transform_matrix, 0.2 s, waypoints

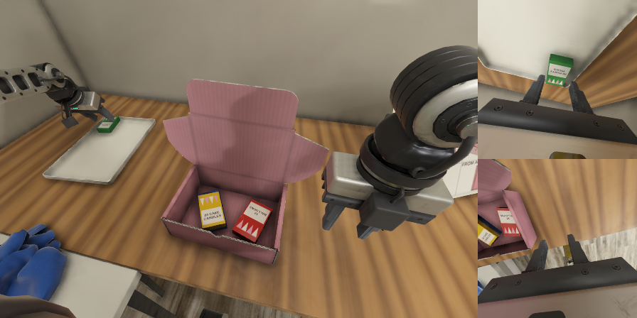R 295 -103 147, 0 0 -100, -3 -100 0, 40. L 571 619 50, 49 12 -86, -22 98 0, 49. Base. Head 14 45. Camera 119 20 431, 69 17 -71, 24 -97 0
right matrix: 0.999 -0.033 -0.001 0.295 -0.033 -0.999 -0.005 -0.103 -0.001 0.005 -1.000 0.147; gripper: 0.040
left matrix: -0.842 -0.222 0.492 0.571 -0.189 0.975 0.116 0.619 -0.505 0.005 -0.863 0.050; gripper: 0.049
base: 0.000 0.000 0.000
head: 0.245 0.786

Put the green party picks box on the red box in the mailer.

left matrix: -0.842 -0.222 0.491 0.570 -0.189 0.975 0.116 0.619 -0.505 0.005 -0.863 0.042
base: -0.001 0.000 0.000
head: 0.253 0.782
